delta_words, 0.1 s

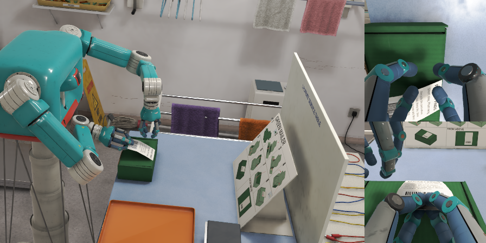R -123 972 1518, 96 26 -6, -22 67 -71, 1, tips 0 -7 122, 6 0 124, 0 7 123, -7 0 123. L -52 959 1588, 0 100 2, 74 -1 67, 30, tips 0 22 123, 22 0 123, 0 -21 123, -21 0 123. Base. Camera 1087, 4 49 87, 100 -9 0

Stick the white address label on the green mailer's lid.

R left 5 down 12 near 1 tipleft 1 close 1t500508495i480501486m497489493r512501493 L left 1 down 7 near 28 tipaway 0 open 1t500500499i500500500m500499500r500500500
